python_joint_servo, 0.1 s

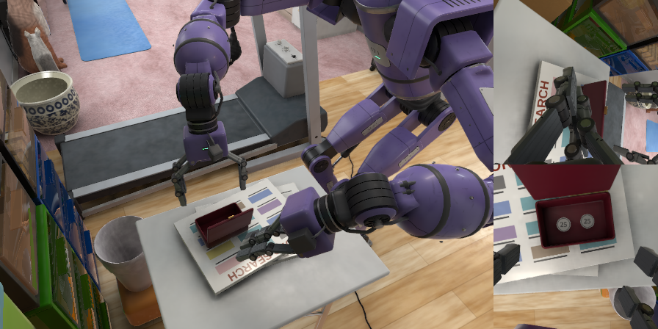R joints 122 30 -84 68 -81 65 -12, 666 185 807, 3 30 -95, 97 -25 -5, 128. L joints 31 72 13 103 84 -53 54, 663 374 855, 67 -38 -64, 35 -60 72, 0. Torso joints 300. Camera 825 705 1438, -30 -64 -70, -91 42 1
right.servo_j([2.134, 0.517, -1.468, 1.185, -1.414, 1.142, -0.206])
right.gripper.move(0.128)
left.servo_j([0.541, 1.263, 0.231, 1.797, 1.469, -0.930, 0.936])
left.gripper.move(0.000)
torso.move(0.300)

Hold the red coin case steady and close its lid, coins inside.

right.servo_j([2.107, 0.485, -1.478, 1.148, -1.430, 1.119, -0.218])
left.servo_j([0.567, 1.251, 0.182, 1.828, 1.413, -0.913, 0.992])
